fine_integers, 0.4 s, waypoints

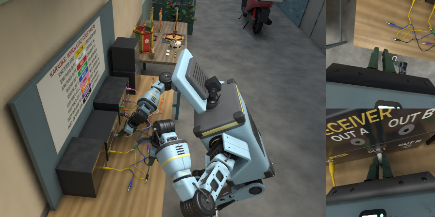R 653 -75 819, 64 2 -77, 2 -100 -1, 10. L 405 326 1058, 24 0 -97, 1 -100 0, 12. Base. Camera 311 1086 1934, 5 -80 -60, -99 -10 4
65334,-7476,81931,-29431,-261,-10581,1012,40464,32603,105835,-31186,-82,-3721,1151,0,0,0

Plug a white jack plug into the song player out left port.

66822,-7487,81931,-29359,-262,-10733,0,40561,32589,105794,-31194,-83,-3714,1151,-29,-2,-2
